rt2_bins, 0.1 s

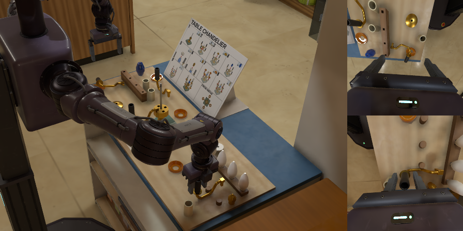R 406 -373 881, 0 11 -99, 100 4 0, 43. L 410 364 1009, 0 0 -100, -100 0 0, 110. Base. Camera -199 -1228 2022, 40 67 -62, 86 -50 1

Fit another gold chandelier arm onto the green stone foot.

0 128 128 128 128 128 128 247 128 128 128 128 128 128 0 128 128 128
